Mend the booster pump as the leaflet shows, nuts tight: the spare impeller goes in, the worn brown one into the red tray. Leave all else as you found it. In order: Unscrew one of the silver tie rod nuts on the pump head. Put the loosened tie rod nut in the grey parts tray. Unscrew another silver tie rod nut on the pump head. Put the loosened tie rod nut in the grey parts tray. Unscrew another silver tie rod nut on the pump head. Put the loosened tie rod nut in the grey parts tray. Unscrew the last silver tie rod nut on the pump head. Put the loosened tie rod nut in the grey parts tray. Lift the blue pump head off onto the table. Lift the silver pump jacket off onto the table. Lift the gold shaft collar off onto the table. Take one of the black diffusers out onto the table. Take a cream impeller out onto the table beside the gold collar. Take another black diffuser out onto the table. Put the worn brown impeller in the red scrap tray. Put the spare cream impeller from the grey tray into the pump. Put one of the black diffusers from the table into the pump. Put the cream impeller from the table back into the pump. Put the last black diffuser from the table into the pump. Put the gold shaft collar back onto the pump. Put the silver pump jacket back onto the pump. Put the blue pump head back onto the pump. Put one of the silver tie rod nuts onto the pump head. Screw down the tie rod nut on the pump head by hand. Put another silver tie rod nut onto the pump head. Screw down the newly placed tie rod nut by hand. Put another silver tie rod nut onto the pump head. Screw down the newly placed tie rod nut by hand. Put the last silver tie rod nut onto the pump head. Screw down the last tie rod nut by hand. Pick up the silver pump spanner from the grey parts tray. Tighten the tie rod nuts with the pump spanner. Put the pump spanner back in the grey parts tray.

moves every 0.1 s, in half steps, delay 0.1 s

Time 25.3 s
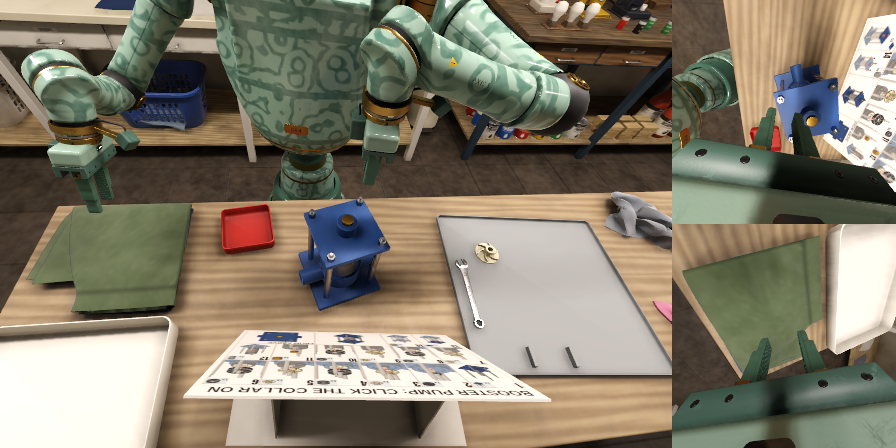C553 R400620342494593465513466407038e383608420 L526596351500600500475500403024e594562363

L498508502500596500500e500508500
L500506502500596500500e500504500
L500506502500596502500
L498506502500596502500e500510502
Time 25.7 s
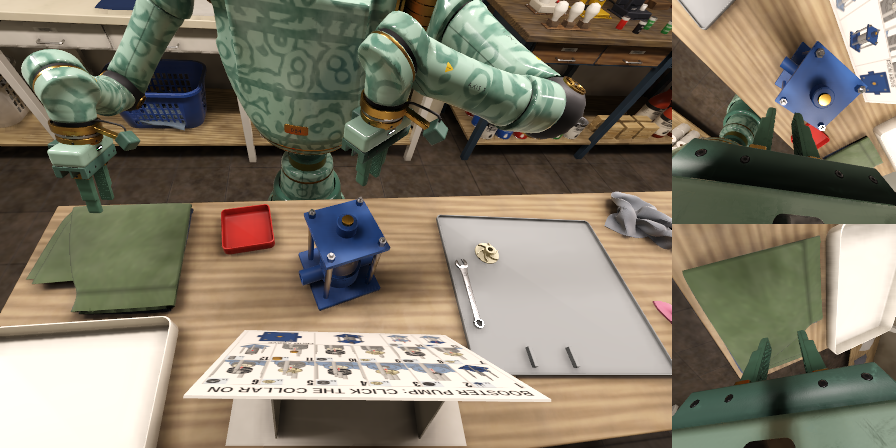C553 R399620342494593465513466407038e383608420 L526597351500600500418500443024e594564363

L498508502500598500500e500502500
L498506502500598500500e498506500
L498508502500596502500e498510502
L500508502500596502500e502508504
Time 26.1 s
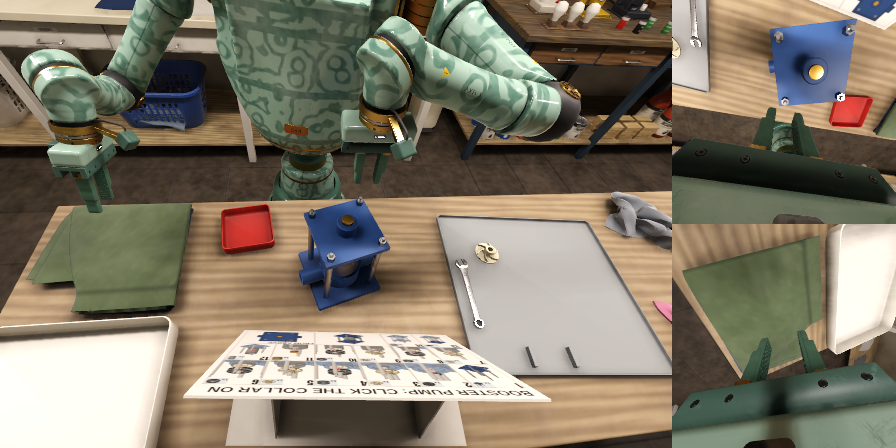C553 R399620342494593465513466407038e383608420 L525599351500600500401500511024e593565363

L500508502500596500500e500508502
L498506502500598500500e498508500
L498506502500598502500e498510502
L500506502500596502500e500512504
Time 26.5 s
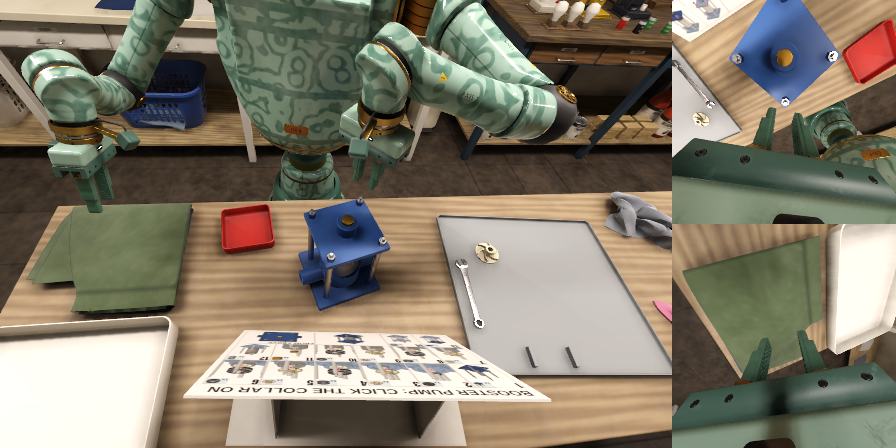C553 R399620342494593465513466407038e383608420 L525600352500600500431500573024e593567364

L500508502500596500500e500508502
L498508502500592500500e498506500
L498504502500576500500e500504500
L500502502500558502500
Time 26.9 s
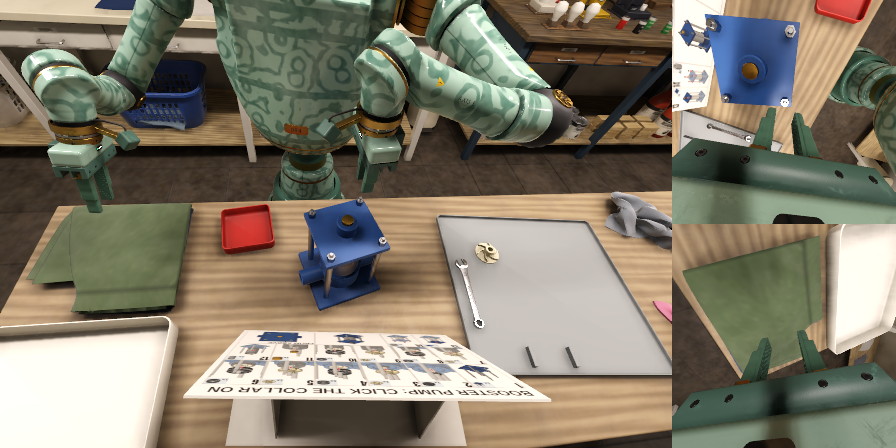C553 R399620342494593465513466407038e383608420 L525602352500600500489500599024e593568364

L500502502500542500500
L500502502500528500500
L500502500500514500500
L500500500
